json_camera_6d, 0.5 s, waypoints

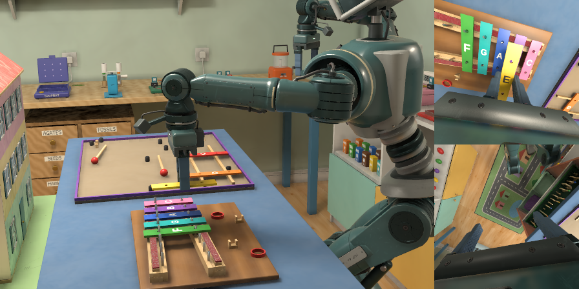R 301 -252 1954, 2 96 26, -55 23 -81, 110. L -71 79 1229, 3 96 27, -19 -27 94, 25. Base. Camera 505, -2 -96 -26
{"right": {"position": [0.301, -0.252, 1.954], "rotation": [0.837, 0.131, -0.532, -0.547, 0.229, -0.805], "gripper": 0.110}, "left": {"position": [-0.071, 0.079, 1.229], "rotation": [-0.981, 0.077, -0.178, -0.193, -0.265, 0.945], "gripper": 0.025}, "base": [0.000, 0.000, 0.000]}

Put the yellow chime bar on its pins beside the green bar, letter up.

{"right": {"position": [0.301, -0.252, 1.954], "rotation": [0.837, 0.130, -0.532, -0.547, 0.230, -0.805], "gripper": 0.110}, "left": {"position": [-0.073, 0.122, 1.107], "rotation": [-0.982, 0.068, -0.179, -0.190, -0.260, 0.947], "gripper": 0.000}, "base": [0.000, 0.000, 0.000]}
